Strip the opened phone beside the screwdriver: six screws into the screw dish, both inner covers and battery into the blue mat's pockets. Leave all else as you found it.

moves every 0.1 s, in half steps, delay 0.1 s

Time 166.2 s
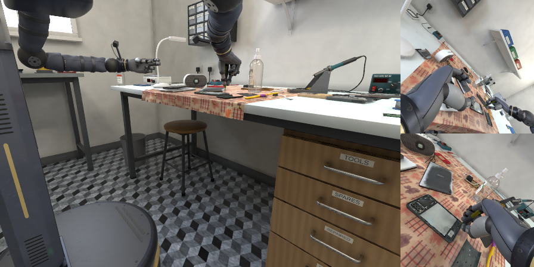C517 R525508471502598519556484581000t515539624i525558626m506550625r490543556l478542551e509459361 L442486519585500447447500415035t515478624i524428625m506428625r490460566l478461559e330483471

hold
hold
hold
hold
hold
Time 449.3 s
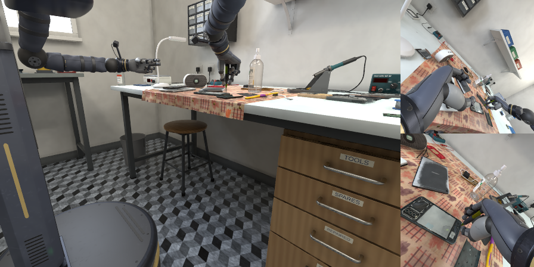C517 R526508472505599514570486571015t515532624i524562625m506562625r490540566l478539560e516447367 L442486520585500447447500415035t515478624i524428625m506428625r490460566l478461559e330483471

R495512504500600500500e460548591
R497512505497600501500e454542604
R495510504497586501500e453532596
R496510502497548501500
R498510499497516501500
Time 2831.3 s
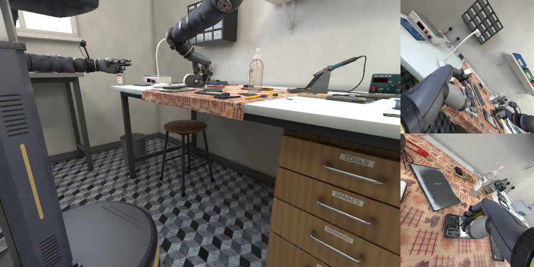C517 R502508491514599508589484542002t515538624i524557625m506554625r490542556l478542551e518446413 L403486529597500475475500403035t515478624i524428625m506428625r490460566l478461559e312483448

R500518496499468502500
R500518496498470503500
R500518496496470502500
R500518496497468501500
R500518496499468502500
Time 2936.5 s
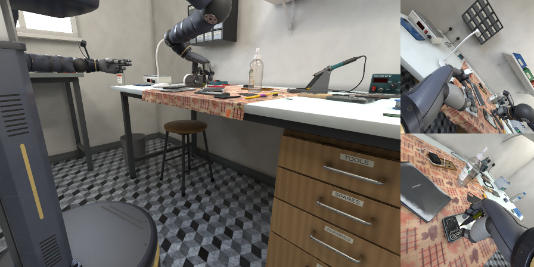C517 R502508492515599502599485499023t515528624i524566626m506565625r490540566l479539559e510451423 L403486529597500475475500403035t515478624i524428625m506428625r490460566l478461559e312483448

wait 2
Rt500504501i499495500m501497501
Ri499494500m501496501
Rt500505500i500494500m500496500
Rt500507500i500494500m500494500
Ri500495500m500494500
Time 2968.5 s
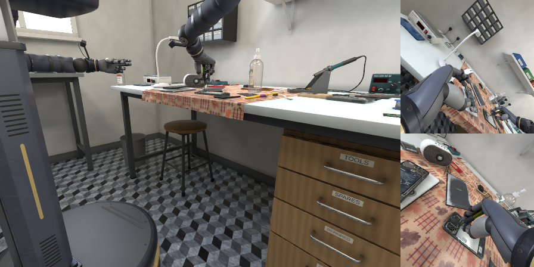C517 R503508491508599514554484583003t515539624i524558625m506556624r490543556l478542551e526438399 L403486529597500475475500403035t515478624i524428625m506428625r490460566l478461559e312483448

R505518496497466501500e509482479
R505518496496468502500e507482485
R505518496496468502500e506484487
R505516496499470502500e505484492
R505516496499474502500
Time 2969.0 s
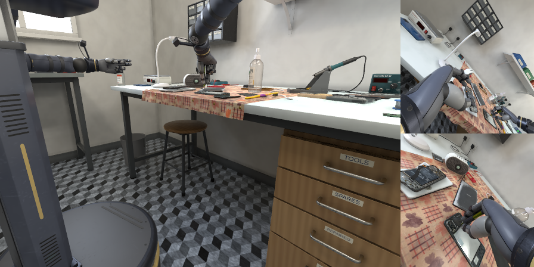C517 R503508490503599516526484595003t515539624i524558625m506556624r490543556l478542551e528433394 L403486529597500475475500403035t515478624i524428625m506428625r490460566l478461559e312483448

R502514497497478501500
R501514498497480501500
R503512499497484501500
R504512498497488501500
R503510499497492501500
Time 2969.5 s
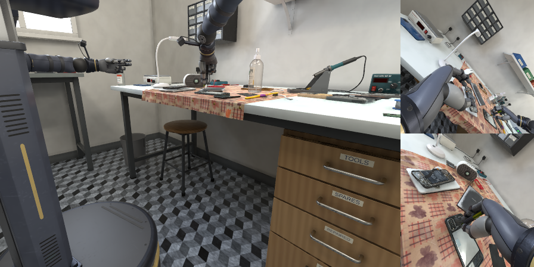C517 R503508491500599516508484598003t515539624i524558625m506556624r490543556l478542551e529428393 L403486529597500475475500403035t515478624i524428625m506428625r490460566l478461559e312483448

hold
Ri497488495r500501500
R501512498500500500500
hold
hold
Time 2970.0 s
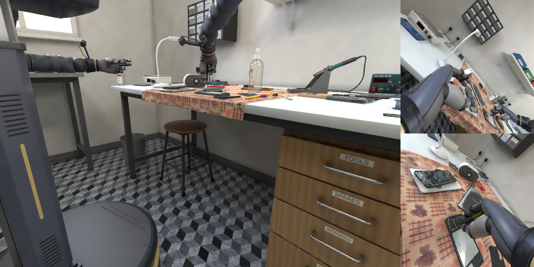C517 R503508491500599516505484599003t514539624i523558625m506556624r490543556l478542551e529427393 L403486529597500475475500403035t515478624i524428625m506428625r490460566l478461559e312483448

hold
R501510498t502508497i499494498m500498499
R501508498t500501500i501500500m500500501
Rt500499500i500501500m500502500
R501508498497502501500t500497500i499503500m500503500
R500508500497518501500t500497500i499504500m500504500
R498508499500538500500t500492500i500507500m500508500r500499502l500499501
R497508498500558500500r500500504l501498505e488544511
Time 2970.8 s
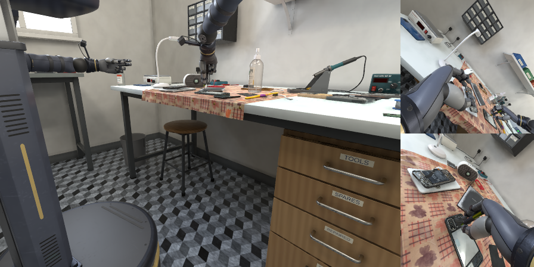C517 R503508491500599515510485598009t514536624i523561626m506559624r490543556l478542551e529428393 L403486529597500475475500403035t515478624i524428625m506428625r490460566l478461559e312483448

R498508499500572500500t501494500i500503499r500499504l500499503e483544534
R496508502498578499500m501502501r500497504l501498505
R494508501497580501500i500499500r500498504l501499504
R496508502500580500500r500499504
R499508502498580499500r500501503l500500502e458542576
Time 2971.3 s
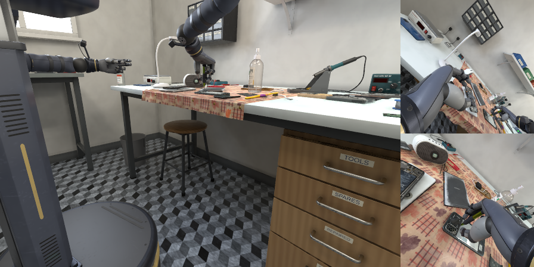C517 R503508491509599512568485572023t515528624i523566625m506566625r490540562l479539557e524440402 L403486529597500475475500403035t515478624i524428625m506428625r490460566l478461559e312483448

R496508502498580499500r500500502e453538577
R498508503498578499500r500500502l500500501e449538572
R498508503497566501500e454532556
R496508502497548501500e464522541
R498508499498526499500
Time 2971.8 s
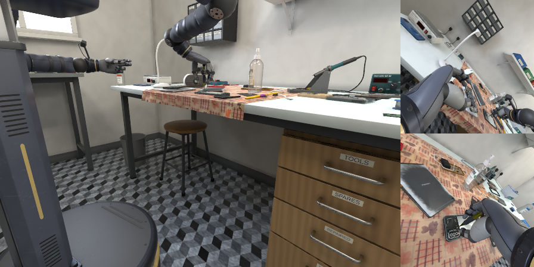C517 R502508492515599503598485510023t515528624i523565625m507566625r490541566l478539559e513450420 L403486529597500476476500403035t515478624i524428625m506428625r490460566l478461559e312483448

R501508498500510500500
hold
hold
hold
hold
hold
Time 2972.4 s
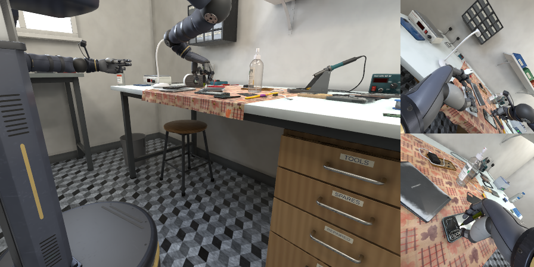C517 R502508492515599502599485498023t515528624i523565625m507566625r490541566l478539560e510451423 L403486529597500475475500403035t515478624i524428625m506428625r490460566l478461559e312483448

hold
Rt500504500i500495500m500495500
hold
Ri500495500m500495500
Rt500503500i500494500m500494500
Rt500503500m500495500
Rt500503501i500499500m500496500
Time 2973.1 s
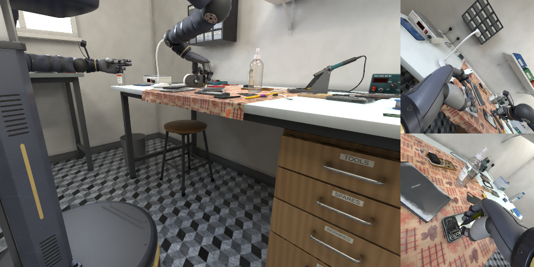C517 R502508492515599502599485498011t515533624i524559626m507559626r490541566l478539560e510451423 L403486529597500475475500403035t515478624i524428625m506428625r490460566l478461559e312483448

Rt500504500m500499499
Rt500502500i500498499m500498499
Rt500504498i499494498m499496498r500500499
Rt501510496i499491497m499493497r500500497l501500498
Rt501516494i498489497m499491496
Ri498489496r500500497l501500497
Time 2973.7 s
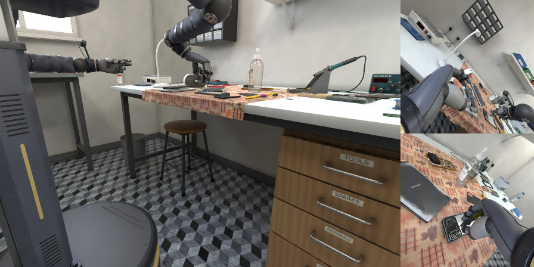C517 R502508492515599502599485498005t515537624i524558626m506555625r490541565l479539559e510451423 L403486529597500475475500403035t515478624i524428625m506428625r490460566l478461559e312483448

R498510499t502515494r500500497
R499516497t502515494i497489496l501500498
R499518497499498502500t502515494m500495498r500500497l500500498
R499518497499494502500l500500498
R499518497497488501500
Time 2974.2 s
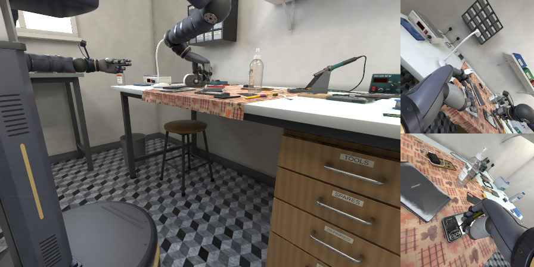C517 R502508492516599502599485499001t515538623i524557626m506552624r490540561l479540555e510451423 L403486529597500475475500403035t515478624i524428625m506428625r490460566l478461559e312483448

R500518496497484501500i497487495r500501497l500501498
R502518497499482502500
R502518497498478503500
R500518496498474503500t502514495i498488496m500497499r500501498l500501498
R502518494497472501500
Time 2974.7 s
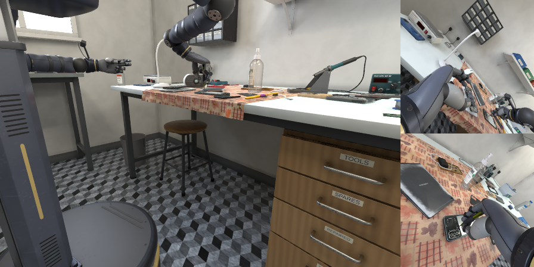C517 R502508491515599504598484514001t515538623i524557626m506552624r490541557l478541553e513450419 L403486529597500475475500403035t515478624i524428625m506428625r490460566l478461559e312483448

R502518494497470501500
R500518496499466502500t502512496i497489496r499502499e521484471
R502518494498466503500t502511497i497490496m500498499
R502518494496466502500t502510497i497491496
R500518496497464501500t502509497m500499499
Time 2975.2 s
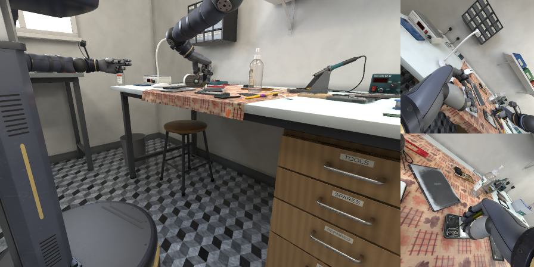C517 R502508491514599509590484541001t515538623i525556626m506552624r490543555l478541551e519445412 L403486529597500475475500403035t515478624i524428625m506428625r490460566l478461559e312483448

R499518494497464501500t502508498i497491497m500499500
R502518494498466503500t502508497
R502518494498466503500t503510496i497489496m500498499
R502518494497466501500t503509497i497490496e516482472
R502518494497466501500t502508497m501499499
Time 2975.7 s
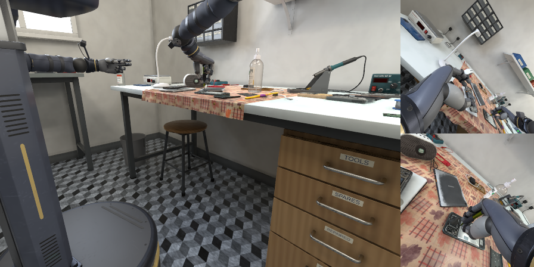C517 R503508491510599512572484568002t515538623i524557626m506553624r490543555l478541551e523441403 L403486529597500475475500403035t515478624i524428625m506428625r490460566l478461559e312483448

R502518494496466502500t502510497i497489496m500498500
R503518495496466502500t502512496i498487495m500497499
R503518495499464502500t503514495i497486495
R503518495499466502500t502513496i497487495
R503518495496466502500t502511496i497488495m500498499
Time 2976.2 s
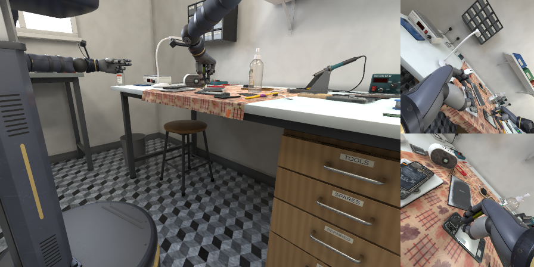C517 R503508491507599515546483587001t515538623i525557626m506552624r490543555l478541551e527436396 L403486529597500475475500403035t515478624i524428625m506428625r490460566l478461559e312483448

R502518497496468502500i498488495m500499499e506480490
R502516497497470501500t502509497i498489496m500499500e506480494
R502516497497474501500
R500514496497478501500t503510497i496489496
R500514496497480501500
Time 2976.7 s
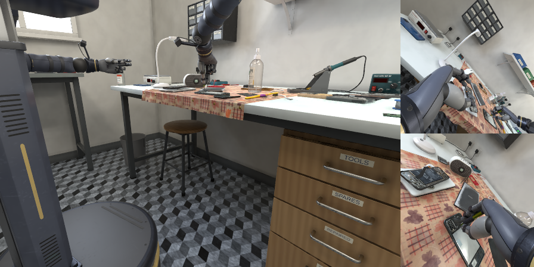C517 R503508491502599516519484597002t515538623i525556626m506552624r490543555l478541551e529430393 L403486529597500475475500403035t515478624i524428625m506428625r490460566l478461559e312483448

R501512498497484501500
R502512497497488501500t502508497i498489496m501500500
R502512497499492502500t501507497i498490496m501501500
R501512498499496502500
Rt501507498m500502501
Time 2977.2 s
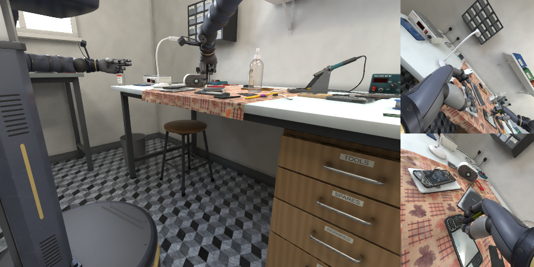C517 R503508491500599516506484599002t516537623i524557626m506552624r490543555l478541551e529427393 L403486529597500475475500403035t515478624i524428625m506428625r490460566l478461559e312483448

Rt501512496i498487495m501500500
Rt502515495i498486495m500499500
Rm500498499
Rt502515495i496486495
Rt502513496i496487495
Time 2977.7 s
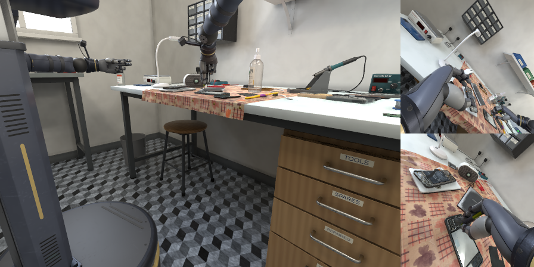C517 R503508491500599516505484599001t515538623i525556626m506552624r490543555l478541551e529427393 L403486529597500475475500403035t515478624i524428625m506428625r490460566l478461559e312483448

Rt502510497i496488495m500499500
R500512496497500501500t502508498i497489496m500500501
R502510497t501504499i498494498m501500500
R501510498t500501500i501500500m500500499
R501508498t500499500i500501500m500501500
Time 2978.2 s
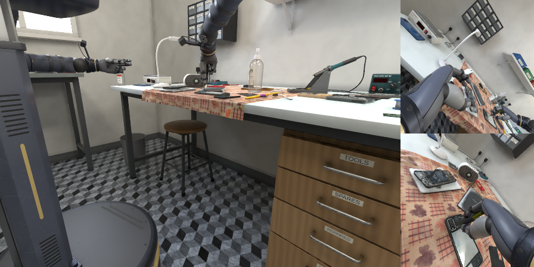C517 R503508491500599516505484599002t515537624i524557626m506552625r490543555l478541551e529427393 L403486529597500475475500403035t515478624i524428625m506428625r490460566l478461559e312483448

Rt500497500i500502500m500503500
R498508499499510502500t500496499i499503499m500504500
R497508498499528502500t500492500i500508499m500512500r500499502l500499501
R497508498498548499500t500494500i499508499m500514500r501496504l501497503e491536506
R496508500498566499500i499505500m500512501r500499505l501498505e487542525
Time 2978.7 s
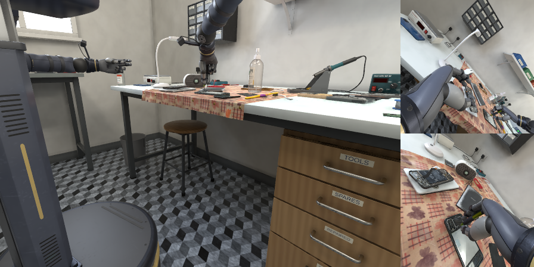C517 R503508491501599515515485598012t515533624i524561626m506558624r490543556l478541551e529429393 L403486529597500475475500403035t515478624i524428625m506428625r490460566l478461559e312483448

R494508501500576500500t500498501m500503501r500499503e480548542
R496508502500578500500i500499500r500500506e474548555
R496508502500580500500l500500502e469548563
R497508501498580499500r500499505e461546572
R496508502497580501500r500500502l500500502e456542576
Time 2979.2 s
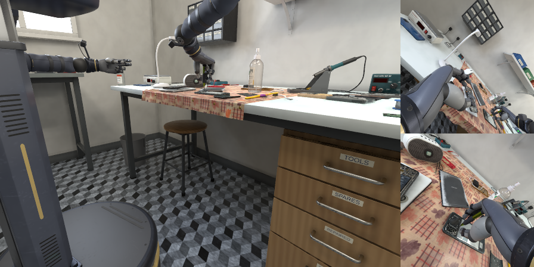C517 R503508491510599512573484566023t515528625i524566625m506567625r490540564l478539556e523441404 L403486529597500475475500403035t515478624i524428625m506428625r490460566l478461559e312483448

R498508503497580501500e450540575
R498508503498572499500l501500502e452536564
R498508503498558499500
R497508501497538501500
hold
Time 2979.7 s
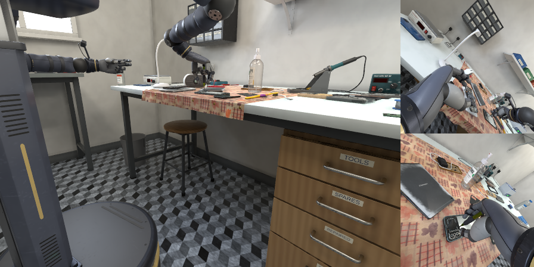C517 R502508492515599503599485506023t515528625i524566625m506566625r490540566l479539559e512450421 L403486529597500475475500403035t515478624i524428625m506428625r490460566l478461559e312483448

R501508498500504500500
hold
hold
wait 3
R499508497
Rt500505500i500496500m500496500
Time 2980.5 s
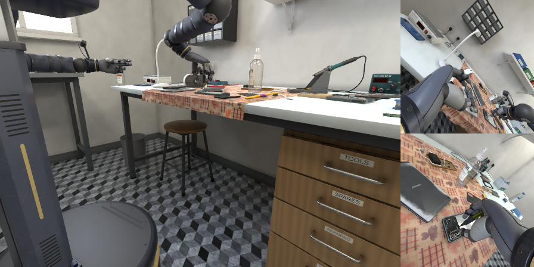C517 R502508492515599502599485499023t515528625i524566625m506566625r490540566l479539559e510451423 L403486529597500475475500403035t515478624i524428625m506428625r490460566l478461559e312483448

Rt500506500i500495500m500495500
Rt500506500i500495500m500495500
Rt500506500i500495500m500495500
Rt500505500i500495500m500495500
Rt500502500i500497500m500497500
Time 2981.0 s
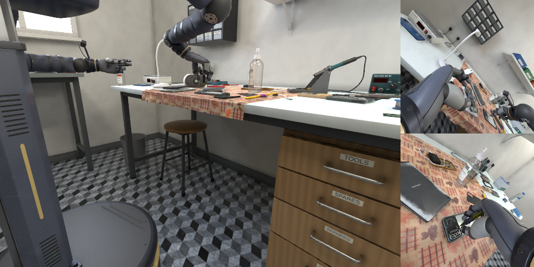C517 R502508492515599502599485499009t515535625i524560626m506560625r490540566l479539559e510451423 L403486529597500475475500403035t515478624i524428625m506428625r490460566l478461559e312483448

Rt500506498i499497499m500498499
Rt501512495i498494497m500496497r500500497l500500498
Rt502516494i498493497m500494497
R501512498t502516494i499492497r500500497l501500497
R502516497t502516494i499491497m500495498r500500497l501501497
R500518496499496502500t502517494i498490497m500494498r500500497
R500518496497492501500r500500497l500500498
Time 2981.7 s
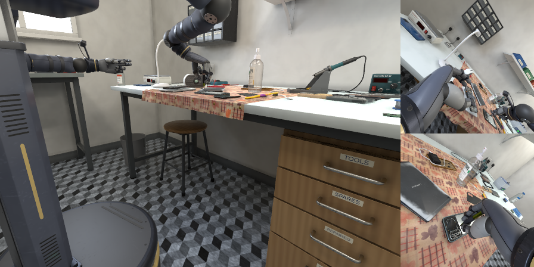C517 R502508492515599502599485499004t515538624i524558625m506556624r490540562l479539556e510451423 L403486529597500475475500403035t515478624i524428625m506428625r490460566l478461559e312483448

R503516495497488501500r500500497l500500498
R503516495497484501500
R503518495499480502500t502516494m499495497r500501497l500501498
R502518494499476502500t501515495i499491497m499496498l500501498
R502516494497472501500
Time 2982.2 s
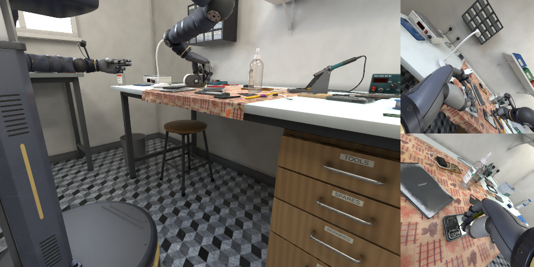C517 R502508491515599504598484511003t515539624i523558626m506555624r490540558l479540553e513450420 L403486529597500475475500403035t515478624i524428625m506428625r490460566l478461559e312483448

R503516495497470501500e520486477
R504516493497468501500t500513495m501497499r499501499l500501499e522482474
R504516493497466501500t499512495i498493497m501498499
R504516493497466501500t499511496m500499499r499502499
R503516495497466501500t498510496
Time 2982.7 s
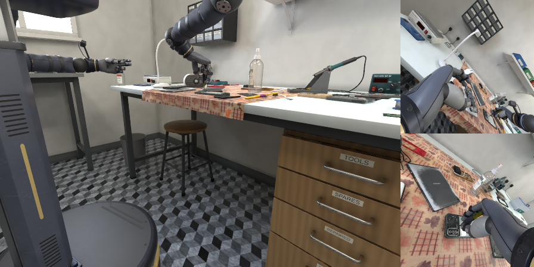C517 R502508491514599508591484539002t517539624i525558626m506555624r490542556l478542551e518446413 L403486529597500475475500403035t515478624i524428625m506428625r490460566l478461559e312483448

R503516495497466501500t498512496i498492497m500498499
R504516493497466501500t499515494i498490496m500497498
R504516493497466501500t499516494m500496499
R506516494499466502500i497490496m500495498e515482469
R505516496499466502500e514480471
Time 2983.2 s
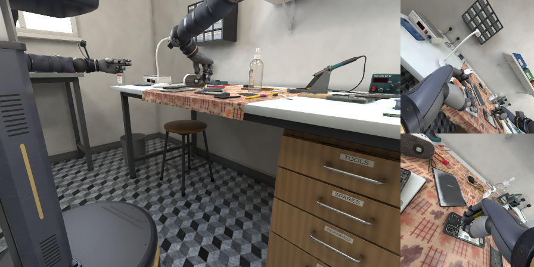C517 R502508491511599512574484566002t516539624i525557625m506556624r490543556l478542551e523442404 L403486529597500475475500403035t515478624i524428625m506428625r490460566l478461559e312483448

R503516495497466501500e511486472
R503516495497466501500e510486473
R505516496497466501500e511482476
R505516496497466501500
R505516496497466501500
